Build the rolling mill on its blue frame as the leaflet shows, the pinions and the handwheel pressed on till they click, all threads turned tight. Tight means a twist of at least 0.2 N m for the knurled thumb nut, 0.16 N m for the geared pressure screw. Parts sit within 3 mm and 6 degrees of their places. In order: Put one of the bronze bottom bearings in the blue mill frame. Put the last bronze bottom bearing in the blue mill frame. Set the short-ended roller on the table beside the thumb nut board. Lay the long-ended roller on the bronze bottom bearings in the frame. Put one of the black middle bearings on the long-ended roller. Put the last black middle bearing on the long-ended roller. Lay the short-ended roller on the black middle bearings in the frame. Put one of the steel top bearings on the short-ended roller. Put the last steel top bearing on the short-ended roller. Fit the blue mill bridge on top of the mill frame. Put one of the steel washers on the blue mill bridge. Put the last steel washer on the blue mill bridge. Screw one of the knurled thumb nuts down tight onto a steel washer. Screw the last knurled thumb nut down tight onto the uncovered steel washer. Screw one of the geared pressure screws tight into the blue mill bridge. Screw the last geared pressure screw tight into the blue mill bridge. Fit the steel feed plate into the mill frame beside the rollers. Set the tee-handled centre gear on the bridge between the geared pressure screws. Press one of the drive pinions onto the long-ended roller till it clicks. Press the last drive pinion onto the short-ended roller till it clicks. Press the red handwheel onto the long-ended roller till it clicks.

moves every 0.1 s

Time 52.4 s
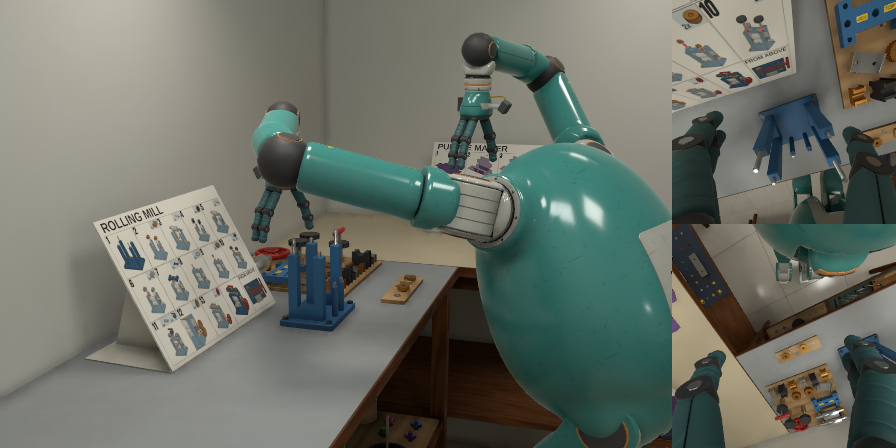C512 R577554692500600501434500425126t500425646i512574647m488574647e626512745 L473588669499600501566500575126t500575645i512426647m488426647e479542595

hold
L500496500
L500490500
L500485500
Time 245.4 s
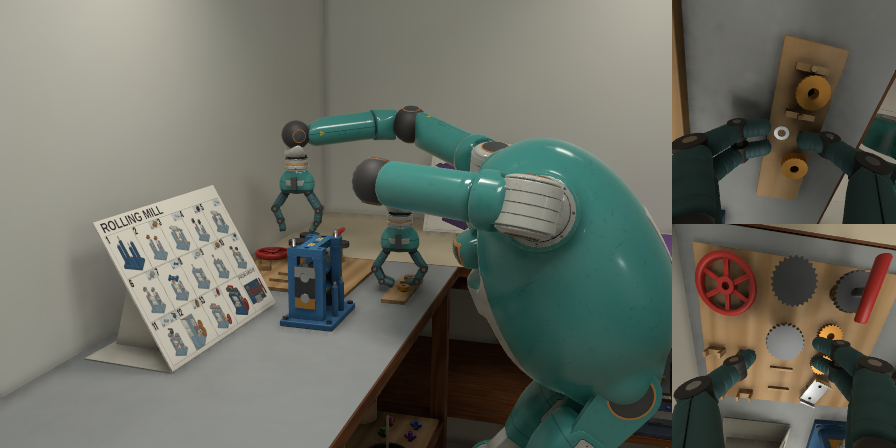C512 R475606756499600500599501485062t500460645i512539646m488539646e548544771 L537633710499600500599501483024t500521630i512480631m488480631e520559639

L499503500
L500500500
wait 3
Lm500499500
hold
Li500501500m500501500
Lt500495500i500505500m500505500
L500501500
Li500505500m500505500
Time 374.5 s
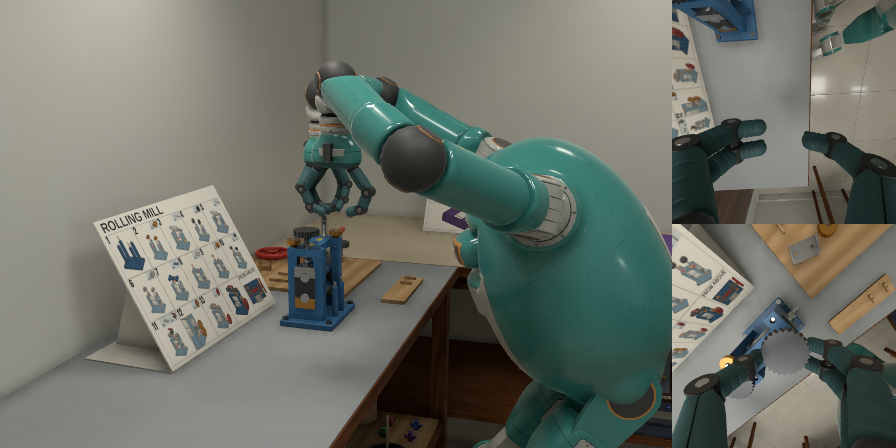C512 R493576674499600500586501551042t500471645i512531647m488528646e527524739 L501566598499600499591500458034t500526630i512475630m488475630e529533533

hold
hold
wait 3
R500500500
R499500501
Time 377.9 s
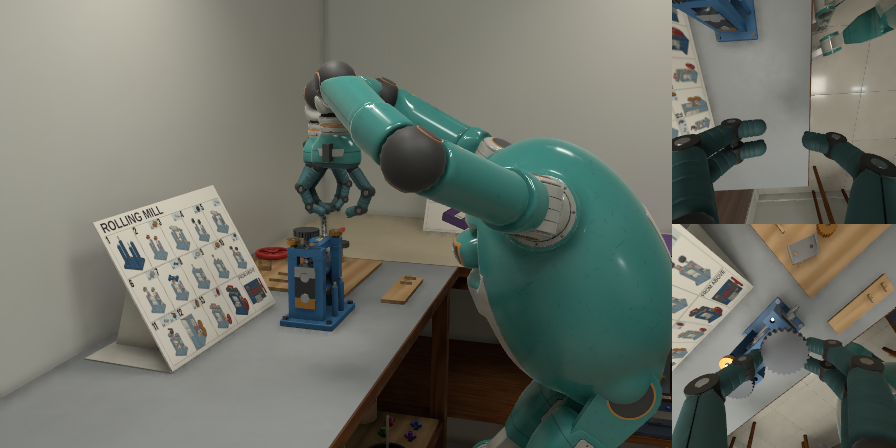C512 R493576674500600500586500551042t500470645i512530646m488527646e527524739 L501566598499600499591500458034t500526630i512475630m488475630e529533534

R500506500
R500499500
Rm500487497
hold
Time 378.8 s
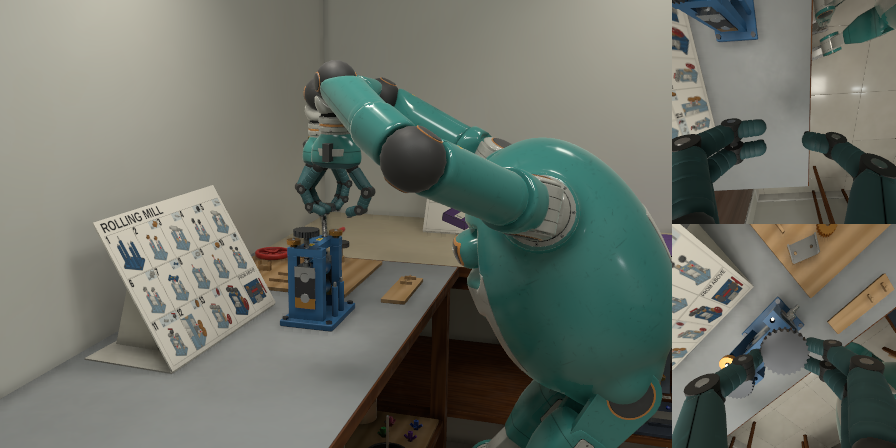C512 R493576674500600500586500551042t500470645i512530646m488527646e527524739 L501566598499600499591500458034t500526630i512475630m488475630e529533534

R499501503
hold
R501500501
R503500500
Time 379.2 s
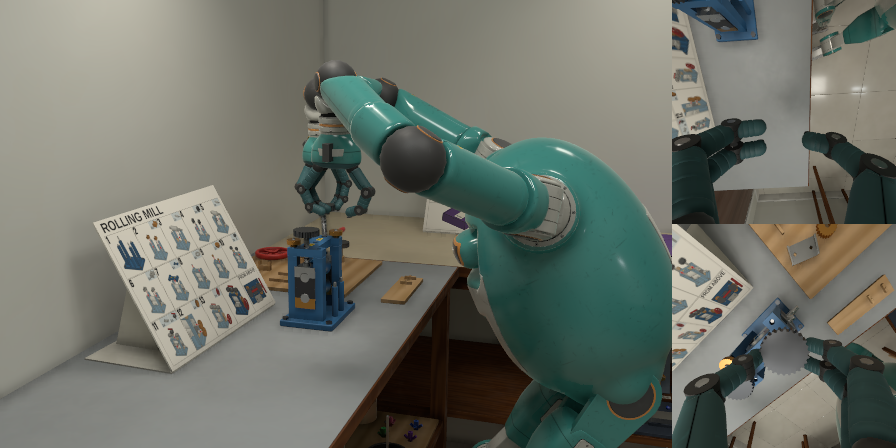C512 R493576674500600500586500551042t500470645i512530646m488527646e527525740 L501566598499600499591500458034t500526630i512475630m488475630e529533533

R503501499
R502501498
R501500497
R500501497
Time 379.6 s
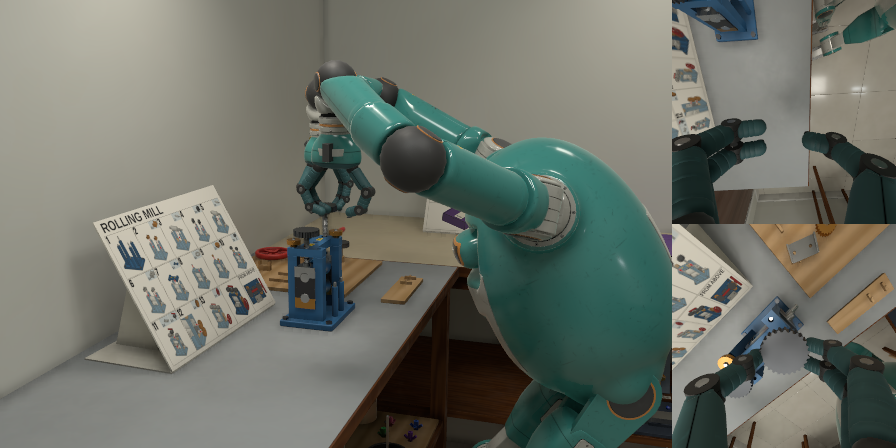C512 R494576673500600500586500551042t500470645i512530646m488528646e527524740 L501566598499600499591500458034t500526630i512475630m488475630e529533533

R499501497
R498500498
R497500499
R497501500
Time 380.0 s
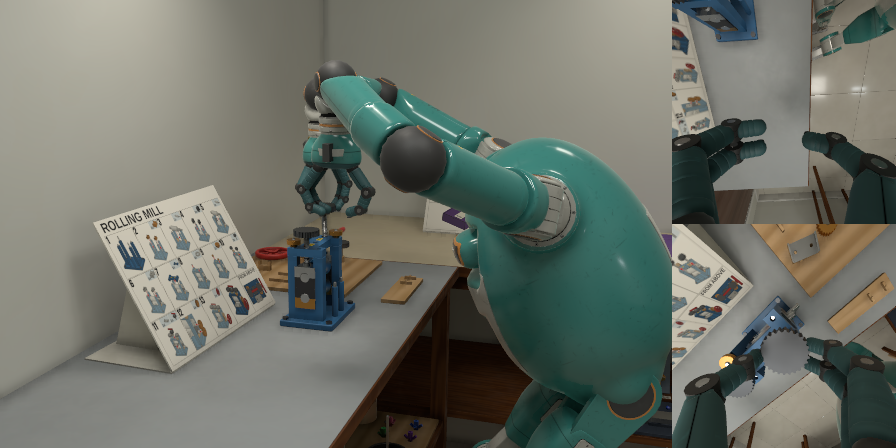C512 R493576673500600501586499551042t500470645i512530646m488528646e527524739 L501566598499600499591500458034t500526630i512475630m488475630e529533534

R497501501
R497500502
R498500502
R499501502
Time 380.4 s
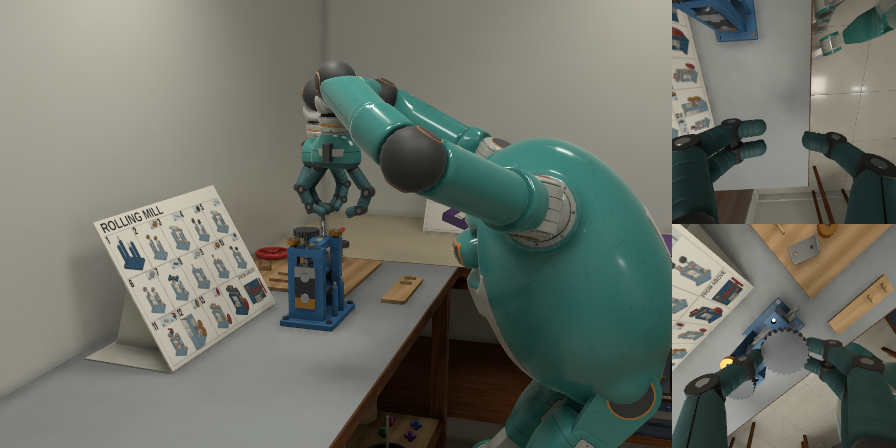C512 R493576674500600501586499551042t500470645i512530646m488528646e526525739 L501566598499600499591500458034t500526630i512475630m488475630e529533533

R501500502
R502499502
R503499501
R502500499
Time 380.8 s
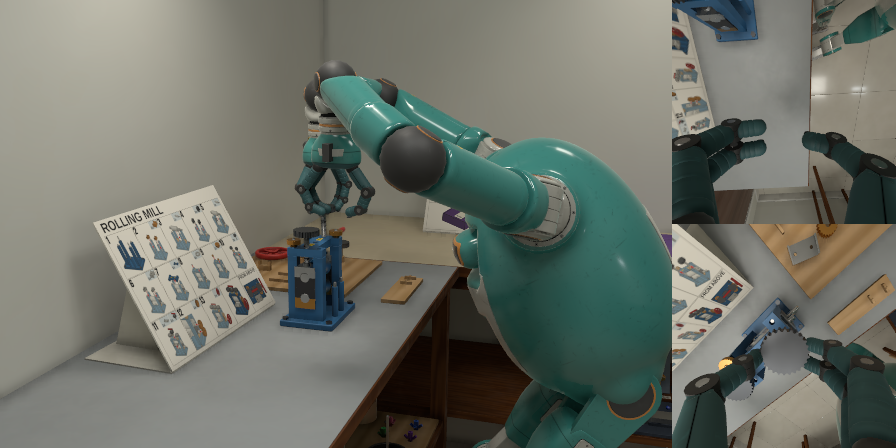C512 R493577674500600500586500551042t500470645i512530646m488528646e527525740 L501566598499600499591500458034t500526630i512475630m488475630e529533533

R501501498
R500501498
hold
hold
hold
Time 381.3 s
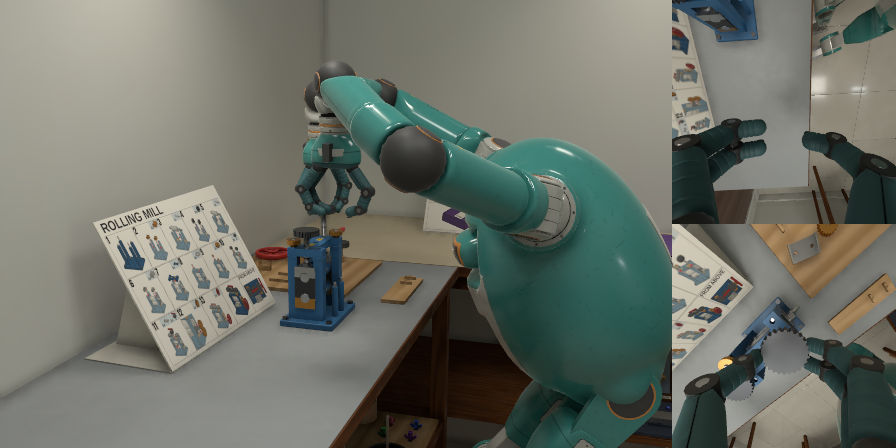C512 R493577674500600500586500551042t500470645i512530646m488528646e527525739 L501566598499600499591500458034t500526630i512475630m488475630e529533534

R500501500
R500503500
R501505500
R501505500
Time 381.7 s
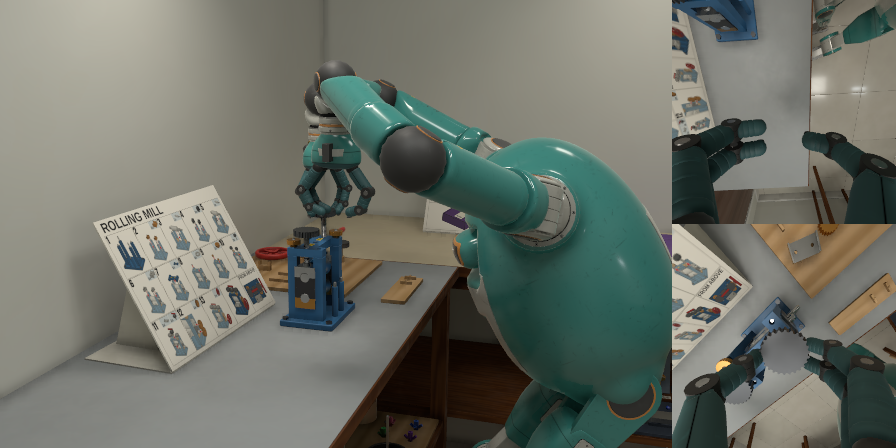C512 R493579674500600500586500551042t500470645i512530646m488528646e526526740 L501566598499600499591500458034t500526630i512475630m488475630e529533533

R500504500
R500504500
R500505500
R501505500
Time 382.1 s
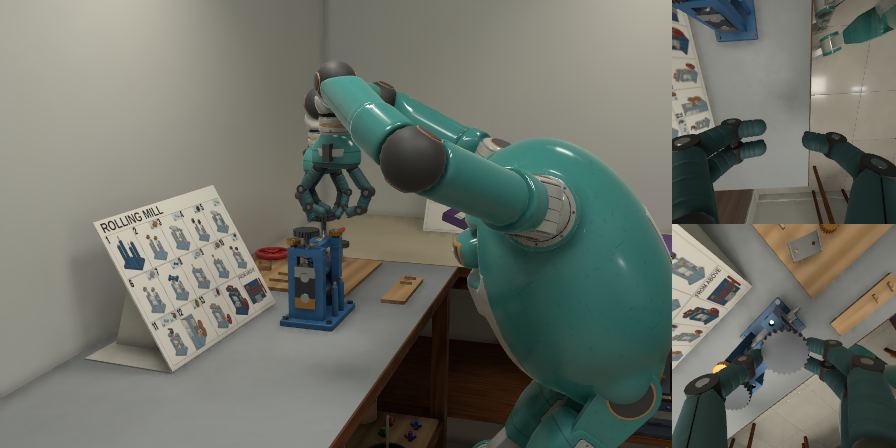C512 R493581674500600500586500551042t500470645i512530646m488528646e526527740 L501566598499600499591500458034t500526630i512475630m488475630e529533533

R501504499
R500504500
R500504500
R500504500
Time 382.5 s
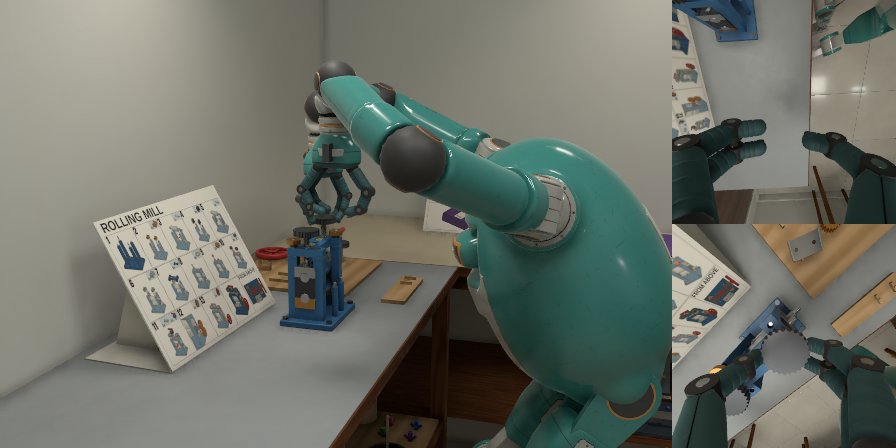C512 R493583674500600500586500551042t500471645i512531646m488528646e526527740 L501566598499600499591500458034t500526630i512475630m488475630e529533534

R500499500
R500499499
hold
hold
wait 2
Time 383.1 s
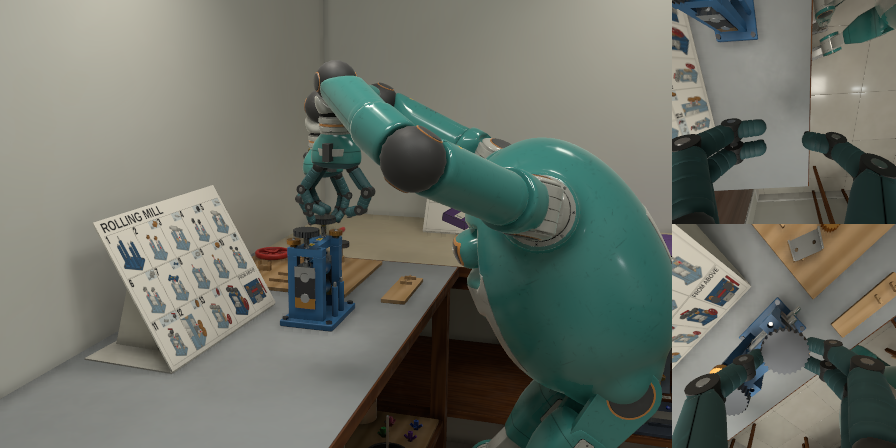C512 R493583674500600500586500551042t500471645i512531646m488528646e526527740 L501566598499600499591500458034t500526630i512475630m488475630e529533534

R500500498500524500500
R500500498500549500500t500519494i500481495m500487497
R501500498501557500500t500518495i500482495m500489498
R501500498501558500500t500517495i500483496m500490498e505487496
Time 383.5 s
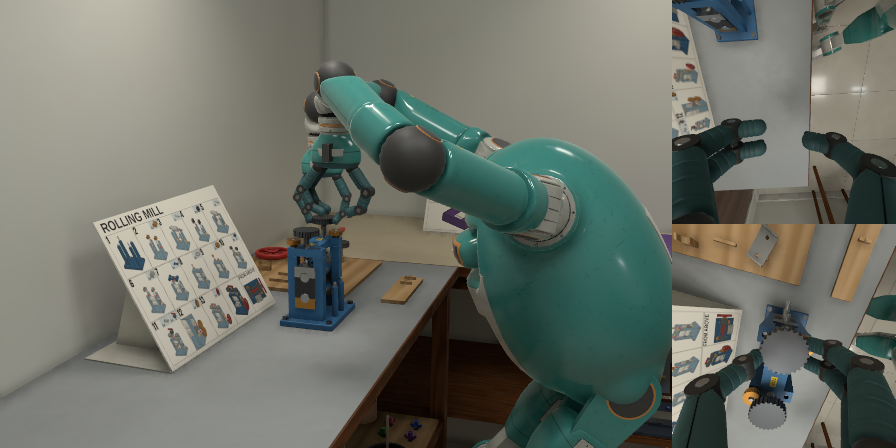C512 R493583674499600501599501485042t500470645i512530646m488527646e527525740 L501566598499600499591500458034t500526630i512475630m488475630e529533534

R502500498500559500500t500517495i500484496m500491498
R502500498500559500500t500517495i500485496
R502500498500559500500t500517496i500486497m500493499
R502500498500558500500t500514497i500490498m500495499
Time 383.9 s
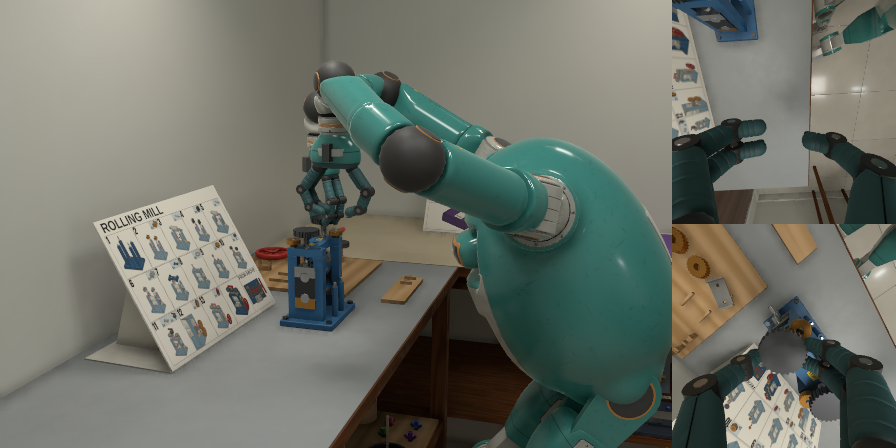C512 R493583674499600500551501414043t500468646i512528646m488526646e529521739 L501566598500600499591500458034t500526630i512475630m488475630e529533534

R503500498500558501500t500505500i500497500m500499500e506487495
R503501497500555500500t500500499i500501500m500501500
R503501497500535500500t500499500i500503500m500503500
R502501498500509500500t500500499i500505500m500504500
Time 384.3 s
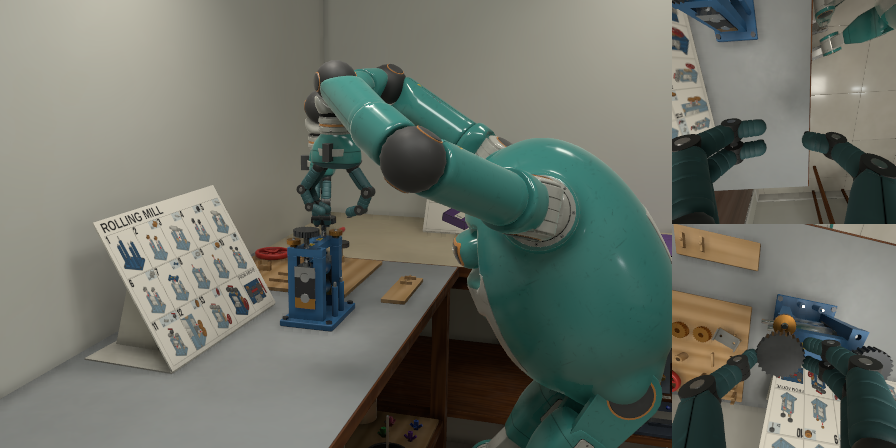C512 R493583674499600501491501400048t500463646i512529646m488527646e531516737 L501566598499600499591500458034t500526630i512475630m488475630e529533534

R501500499499478499500i500504500
R500500499499454499500i500502500
R499500499499444499500e495509503
R500500499500441499500t500504500
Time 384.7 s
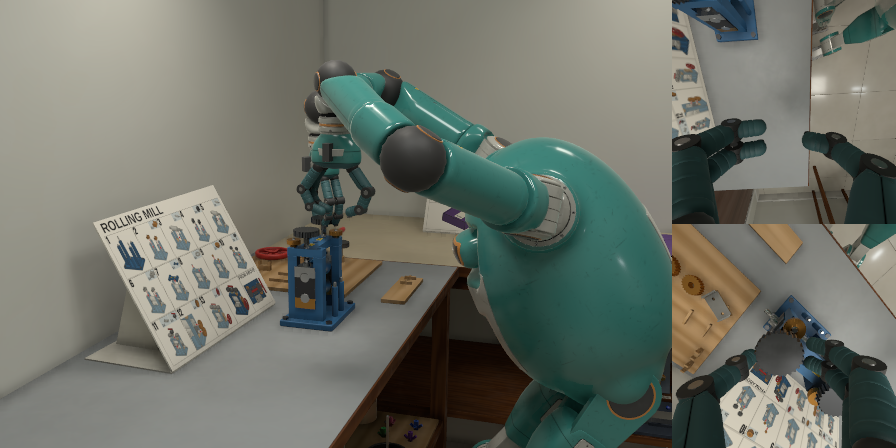C512 R493583674500600500555500417052t500462645i512532646m488530646e529519738 L501566598499600499591500458034t500526630i512475630m488475630e529533533

R500500499500441500500
R500501500500441499500t500504500
R500500500500442499500e496509502
R500500500499442499500
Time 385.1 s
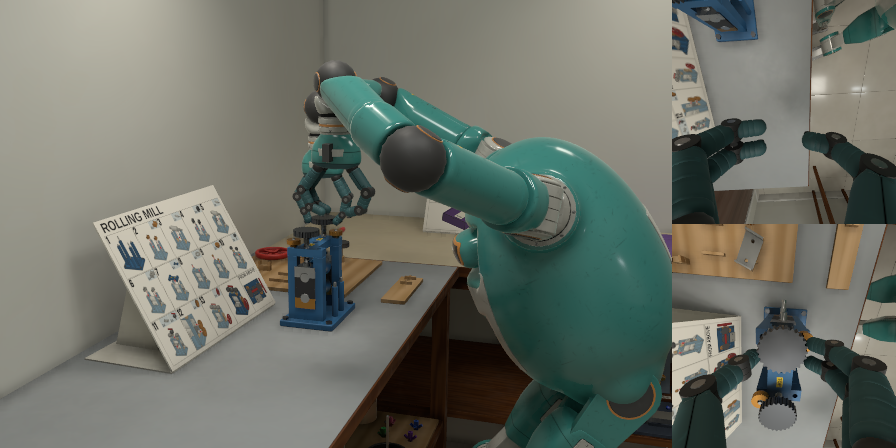C512 R493583673500600500600500491049t500466646i512532646m488530646e527524739 L501566598499600499591500458034t500526630i512475630m488475630e529533533

R501500500500442499500
R500500500500442499500t500499500
R500500500499442499500t500499500e497508502
R499500500499442500500
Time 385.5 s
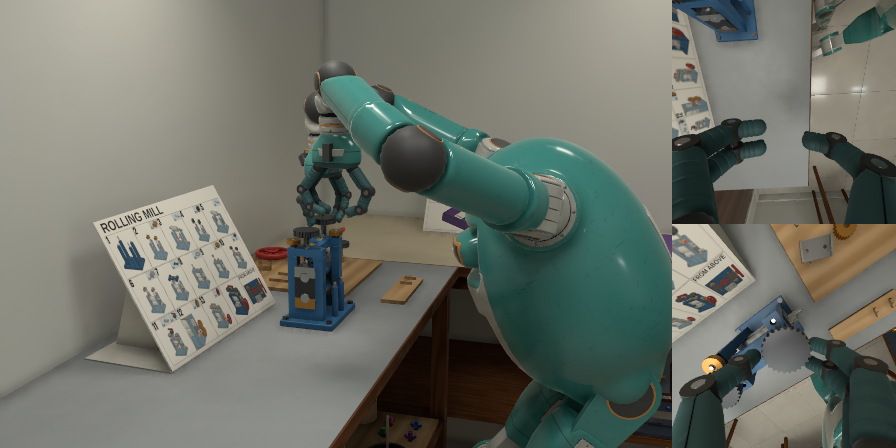C512 R493583674500600500578500563050t500466646i512534646m488530646e525529740 L501566598499600499591500458034t500526630i512475630m488475630e529533533

R499500500499441500500
R499501500500441499500i500497500
R499500500500442500500e497506499
R499500499499442500500i500496500m500497500
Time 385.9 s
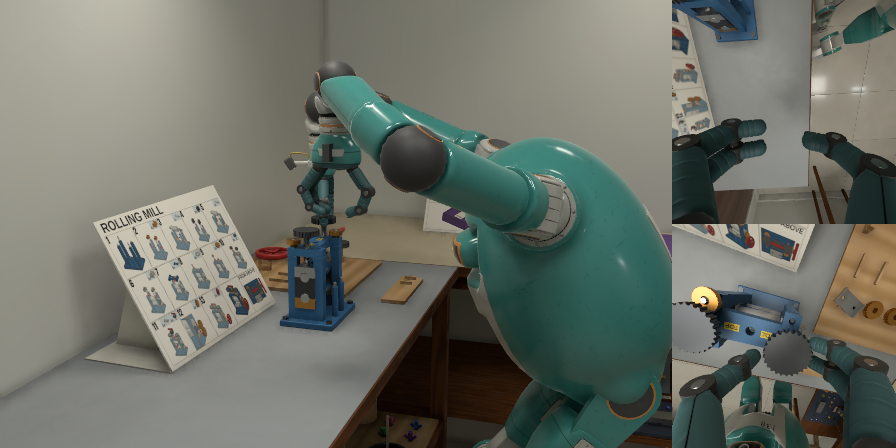C512 R493583674500600501489499599052t500465646i512535647m488533646e524533741 L501566598499600499591500458034t500526630i512475630m488475630e529533534

R499500499499441499500i500495499
R499500498500442499500m500495499
R500500498500441499500m500494499e497508500
R500500498499441499500
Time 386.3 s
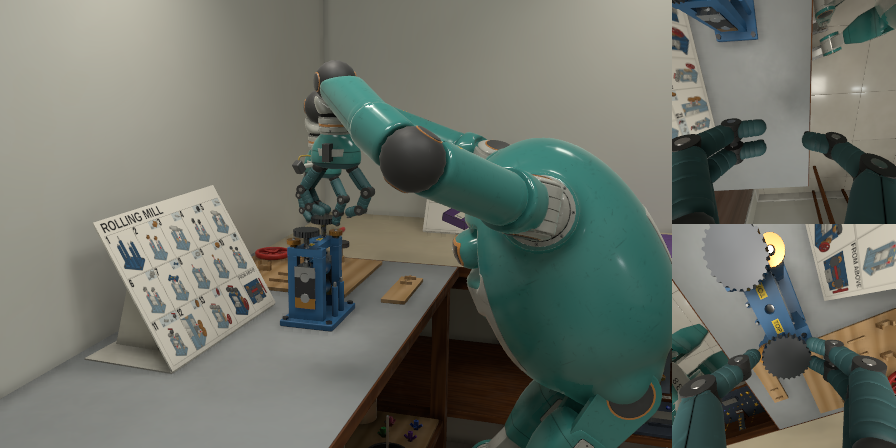C512 R493583674500600501416499555050t500465646i512531646m488533646e522537741 L501566598499600499591500458034t500526630i512475630m488475630e529533534

R501500498499441499500m500494499
R501501498499442499500i500499500m500494499e497507499
R501501499500442499500i500501501m500494499
R500500499500441500500t500504500i500497501m500498500
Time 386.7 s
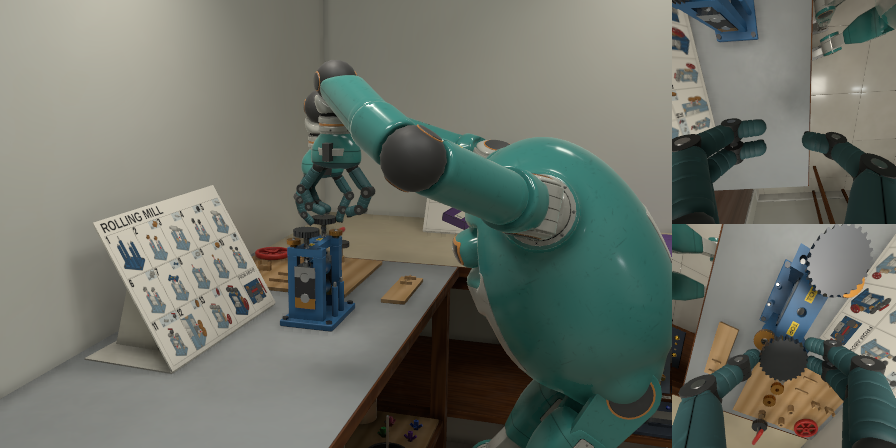C512 R493583674500600501405500470048t500465646i512531646m488530646e521540741 L501566598499600499591500458034t500526630i512475630m488475630e529533533

R500500500500441499500t500505500m500501501
R500500500500446499500t500505499i500498500m500498500e498505499
R499500500499466500500t500515496i500491498m500490498
Rt500525492i500484495m500481495
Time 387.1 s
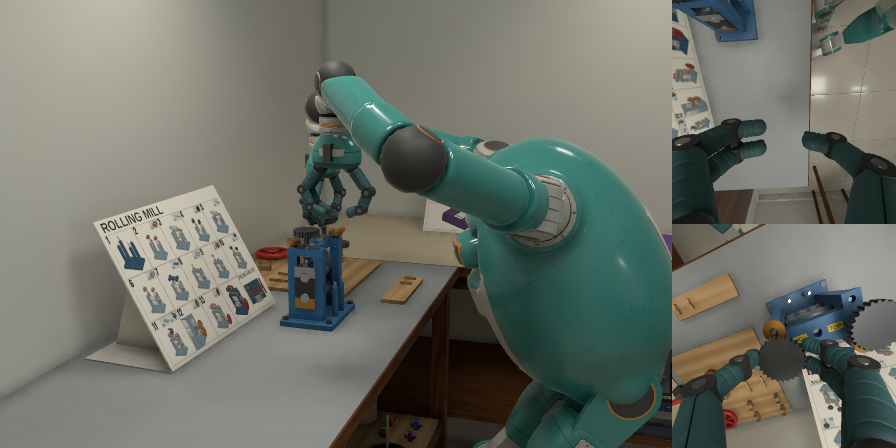C512 R494583674500600500441500419043t500467645i512525646m488528646e520543740 L501566598499600499591500458034t500526630i512475630m488475630e529533534

Rt500528491i500483495m500481495
Rt500528491m500480494
R498499499500504500500t500525493i500488497m500483496
R497499499500524500500t500523493i500490497m500484496
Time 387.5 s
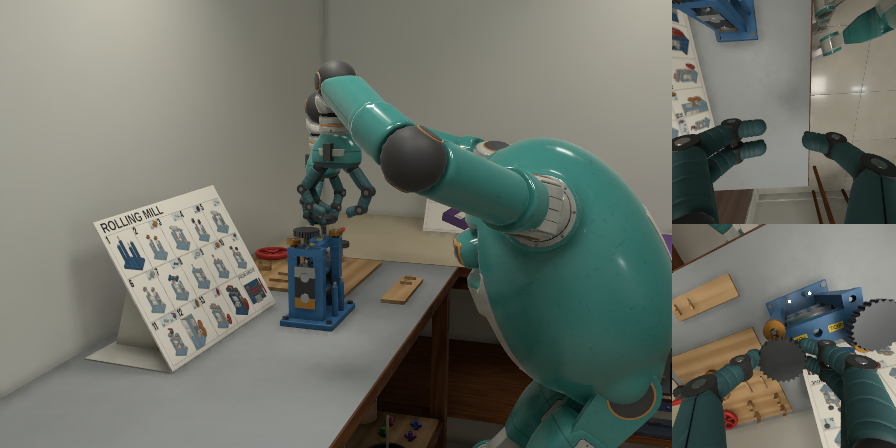C512 R494583674500600500436500423041t500467645i512524645m488528646e520543741 L501566598499600499591500458034t500526630i512475630m488475630e529533534

R497499499501547501500t500522494i500491498m500485496
R498499499501557501500t500521495
R498499500500559501500t500520495i500492498m500486497e503491501
R499499500500558501500t500519495
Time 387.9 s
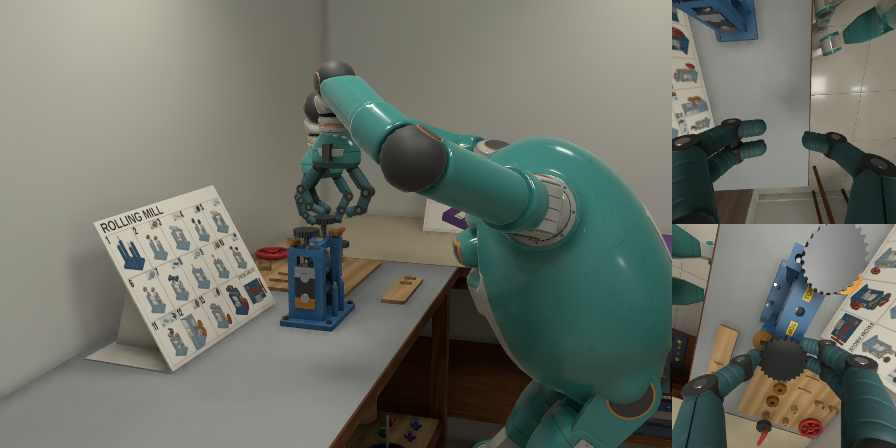C512 R493583674500600500400500496042t500468645i512525646m488529647e521541741 L501566598499600499591500458034t500526630i512475630m488475630e529533533

R500499500500558501500t500518495
R501499500500558500500t500516496e504489500
R501499499500557500500t500514496i500491498m500485496
R502499499500557500500t500513497
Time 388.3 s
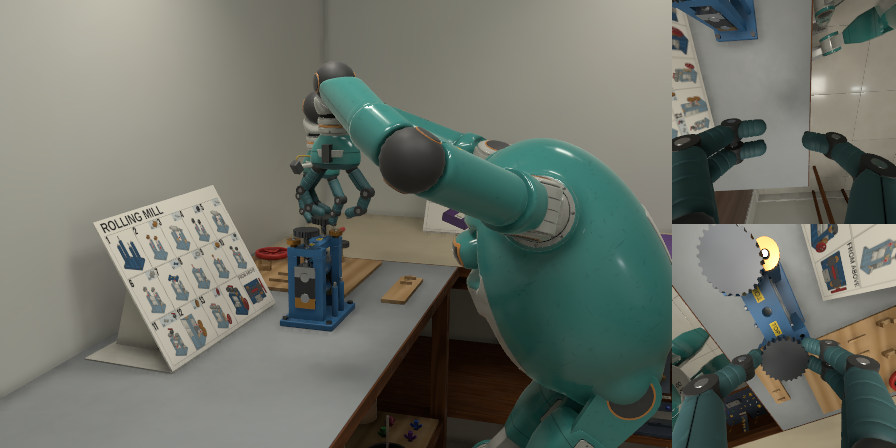C512 R492583674500600500432499574042t500470645i512527646m488531647e522537741 L501566598500600499591500458034t500526630i512475630m488475630e529533534

R503499499500557501500t500512497
R503499498500558500500e504488499
R504499497500557500500
R504499497500557500500
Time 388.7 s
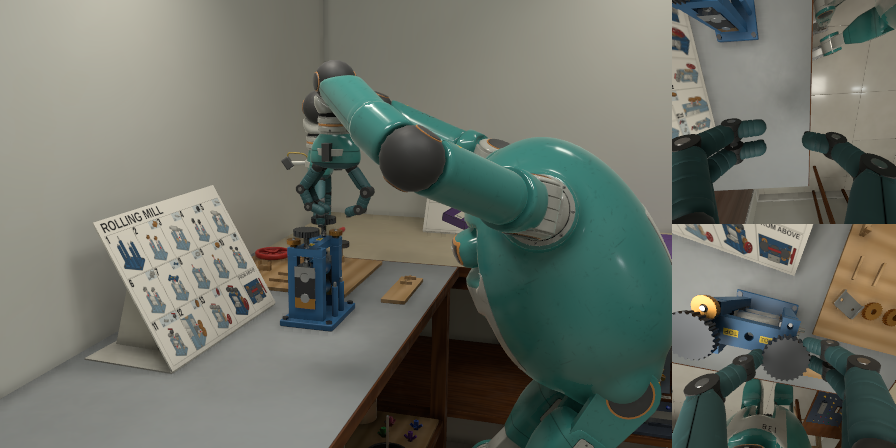C512 R492583675499600501513499599042t500471645i512528647m488532647e524532741 L501566598500600499591500458034t500526630i512475630m488475630e529533534

R505499496500558500500
R505499495500558500500
R505499494499557501500e504488497
R504499493499557501500e505487497
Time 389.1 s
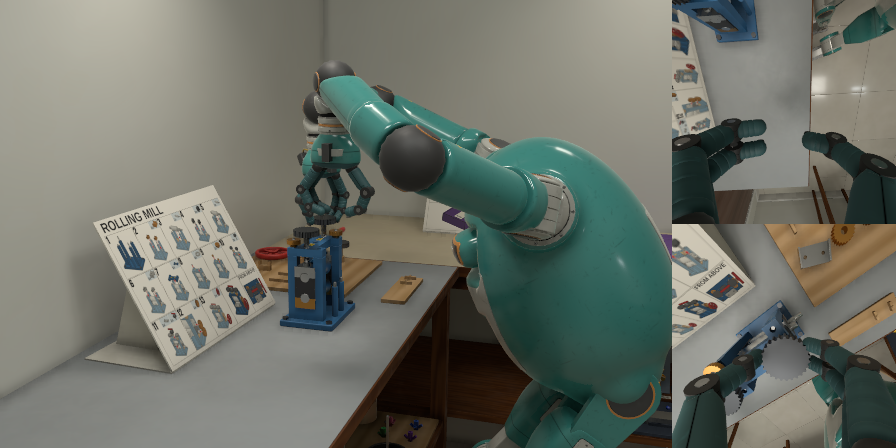C512 R492583676499600501585500553042t500470645i512528647m488531647e525529741 L501566599500600499591500458034t500526630i512475630m488475630e529533534

R504499493499557501500e504488496
R503499492499557501500e503490496
R501499492499557501500t500513497i500487497m500484496e503489495
R500499493500557501500e504488495
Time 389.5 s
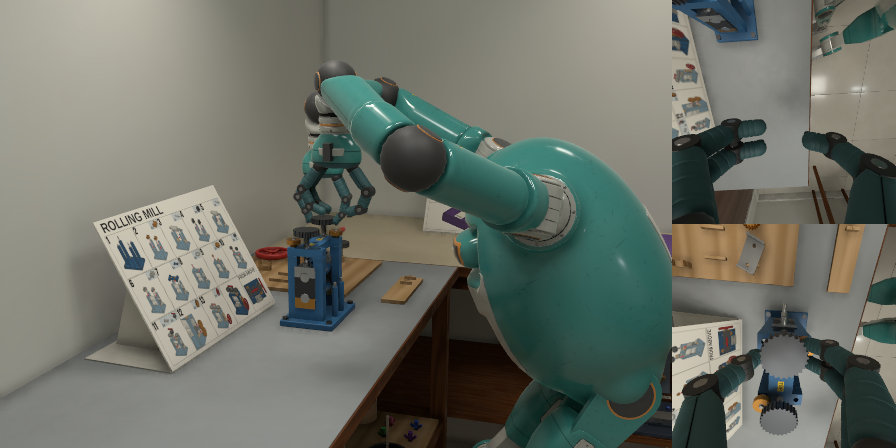C512 R493583675500600501595501469043t500468645i512527647m488529646e528524740 L501566598499600499591500458034t500526630i512475630m488475630e529533534

R500499493500557501500
R499499494499557501500
R498499494499558501500t500512497i500492498m500491498
R498499495500558501500t500505499i500498499m500498499
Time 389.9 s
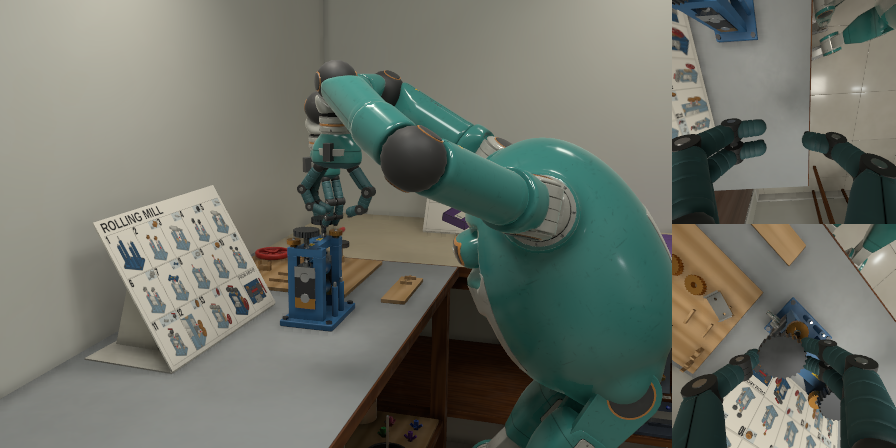C512 R494583675500600501538501407043t500466646i512525646m488527646e529520739 L501566598499600499591500458034t500526630i512475630m488475630e529533533

R498499496500553502500t500501500i500502500m500502500e505487494
R498499497500533501500t500499500i500504500m500504500
R499500498499508500500t500499499i500505500m500505500
R500500498499478500500t500500499
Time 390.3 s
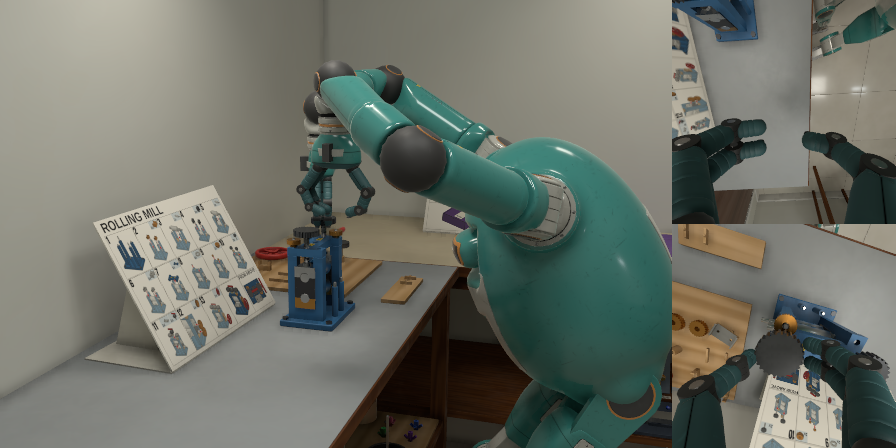C512 R493583674500600500505500400051t500462646i512529646m488530646e530517737 L501566598499600499591500458034t500526630i512475630m488475630e529533533

R501499499500453500500i500502500
R500500500500443499500
R500500499500442499500t500503500e496510504
R500500500500442499500
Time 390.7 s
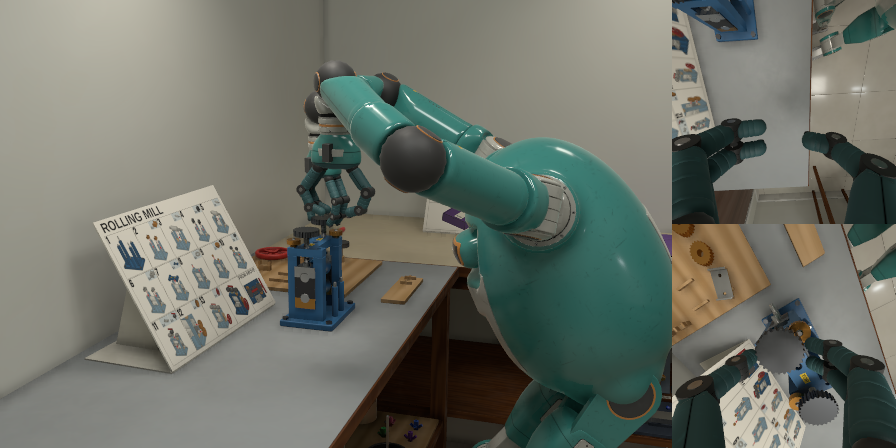C512 R493583673499600500578501437051t500463645i512531646m488532646e528521739 L501566598499600499591500458034t500526630i512475630m488475630e529533533

R500500500500441499500
R500500500499441499500e496509502
R500501500499442499500t500501500i500503500m500501500
R500500500500442500500
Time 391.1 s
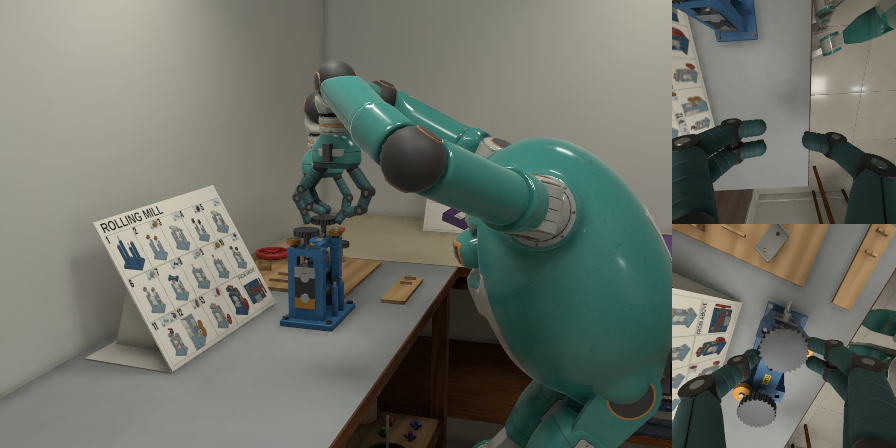C512 R493583674500600500598500521051t500465645i512533646m488532646e526526740 L501566598499600499591500458034t500526630i512475630m488475630e529533533

R500500500500442500500
R500500500500442499500e496508500
R500501500500442499500
R499500500499442499500
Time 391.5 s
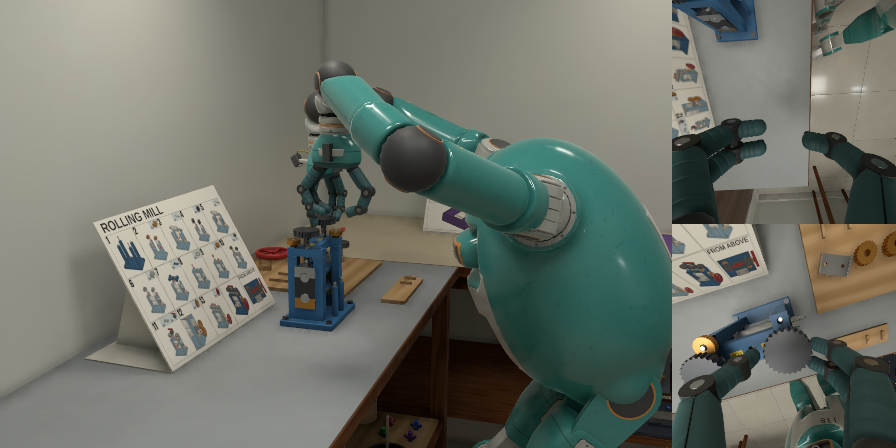C512 R493583674500600500546500589053t500465645i512535647m488533646e525530740 L501566598499600499591500458034t500526630i512475630m488475630e529533534

R499500500499441499500i500498500e497508501
R499500499500441500500
R500500499500442500500i500497500
R500500499500442499500m500498500
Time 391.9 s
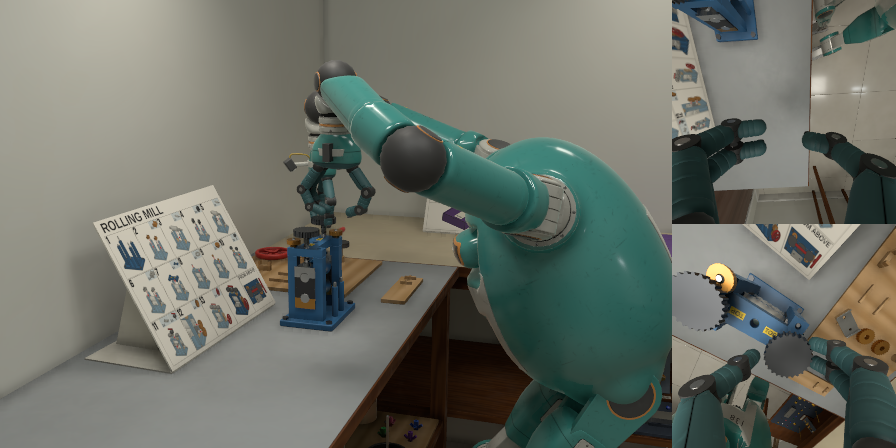C512 R493583674499600501461499592053t500465645i512534647m488535646e523534741 L501566598499600499591500458034t500526630i512475630m488475630e529533533

R500500499499441499500i500497500m500497500e497508500
R500500499499441499500i500499500
R500500500500442499500m500496500
R500500500500442499500
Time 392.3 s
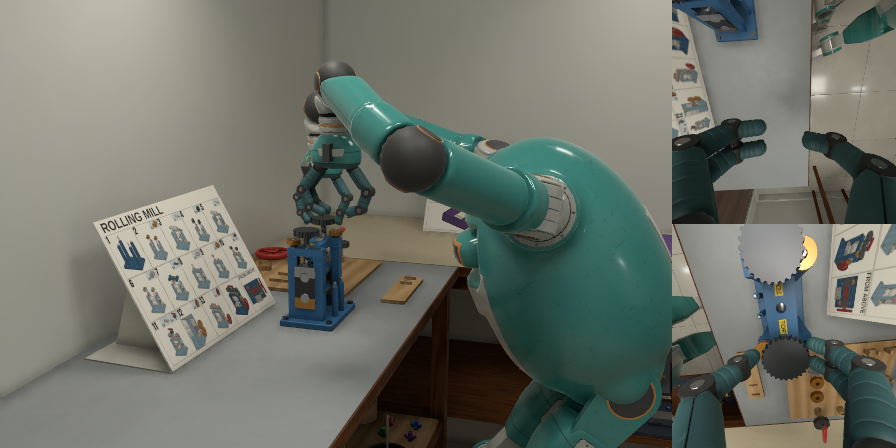C512 R493583674500600501404500527051t500465645i512533647m488533646e521538741 L501566598499600499591500458034t500526630i512475630m488475630e529533533

R500500500500441499500m500497500e498506500
R500501500500441500500i500501500
R500500500499442500500t500504500i500496500m500496500
R500500500499442499500t500500501i500495500m500496500
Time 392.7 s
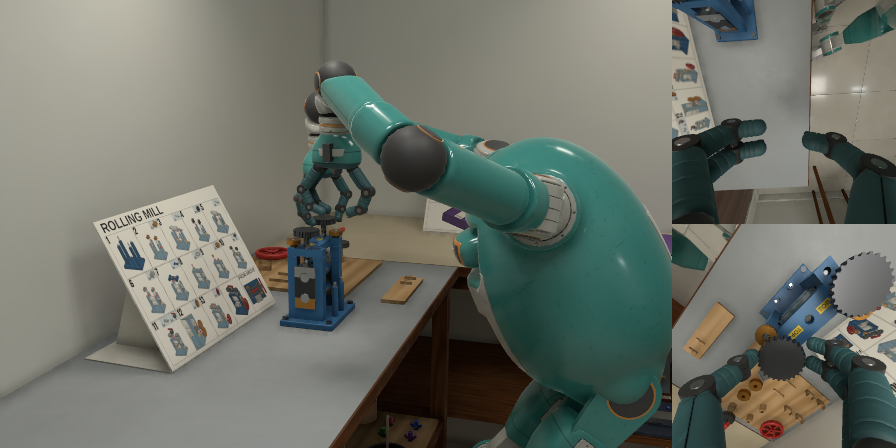C512 R493583674500600500418500443049t500465646i512532647m488530646e520542741 L501566598499600499591500458034t500526630i512475630m488475630e529533533

R500500500500446499500t500501500e498505499
R499501500500466500500t500507498i500497499m500497499
R499500500500488500500t500518496i500491498m500491498
Rt500527492i500485495m500484495
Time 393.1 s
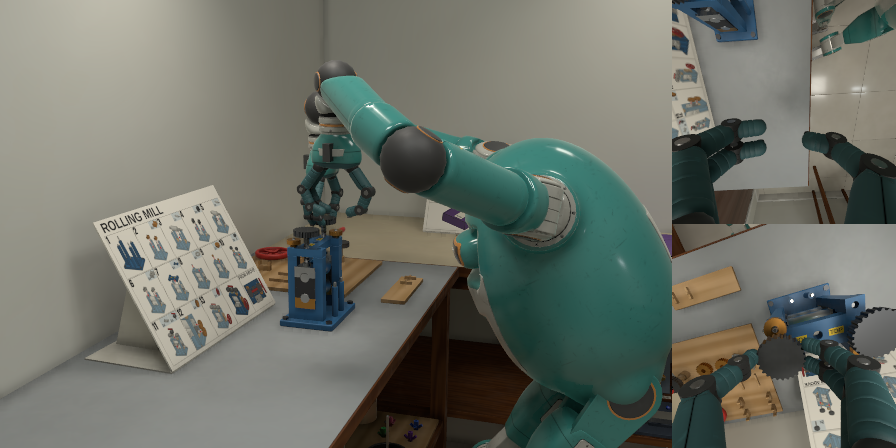C512 R493583674500600500448500414044t500466645i512525646m488527646e520544740 L501566598499600499591500458034t500526630i512475630m488475630e529533534

Rt500529491i500484495m500482495
R498499498500504500500t500529491i500485495m500480494
R498499498500525501500t500527492i500486497m500481495
R498499498500547501500t500526492i500488497m500482495
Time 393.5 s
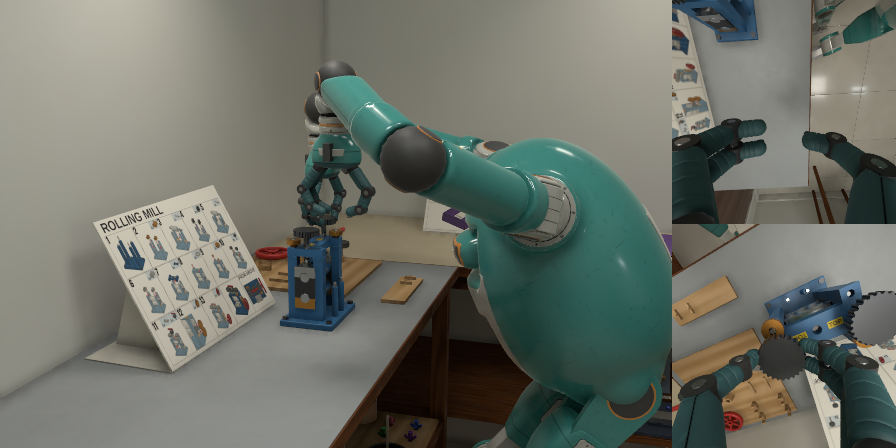C512 R493583674500600500429500430042t500467645i512524645m488527646e520543740 L501566598499600499591500458034t500526630i512475630m488475630e529533534

R499499499500557501500t500525493m500483495
R499499499500560501500t500523494i500489497m500483496e502490500
R500499498500560500500t500522494m500484496
R500499498500559500500t500521494i500490497
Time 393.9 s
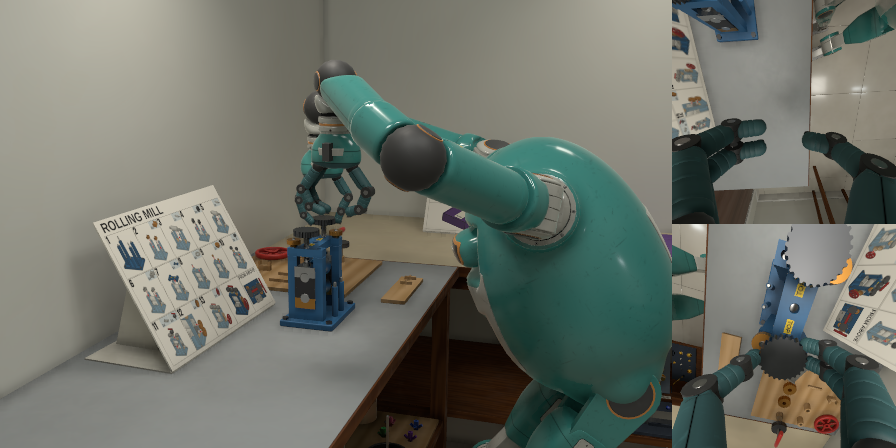C512 R493583674500600500401500510042t500468645i512525646m488528647e521540741 L501566598499600499591500458034t500526630i512475630m488475630e529533533

R501499498500560501500t500519495e503490499
R501499498500560501500t500517495i500490497m500484495
R501499498500559500500t500516496
R502499497500559500500t500515496e504487499
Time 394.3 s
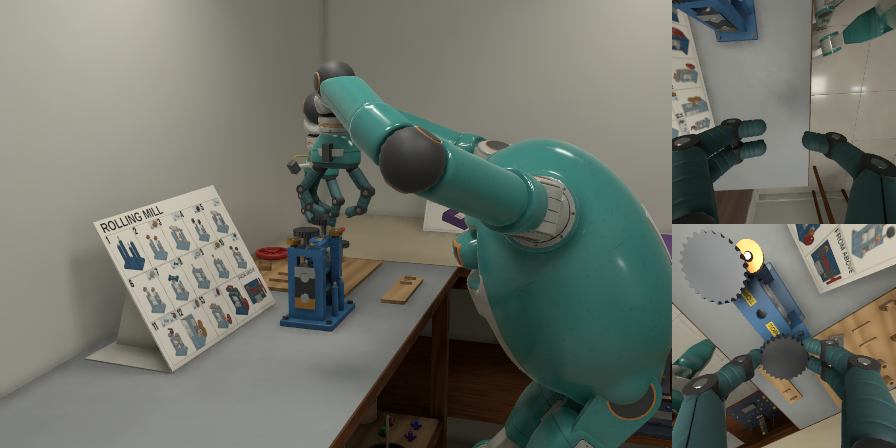C512 R492583674500600501445499584042t500469645i512527646m488530647e522537741 L501566598499600499591500458034t500526630i512475630m488475630e529533534

R502499497500559501500i500487497m500481495
R502499497500559501500
R502499496500559500500
R503499496499560500500t500515496i500485496m500479495
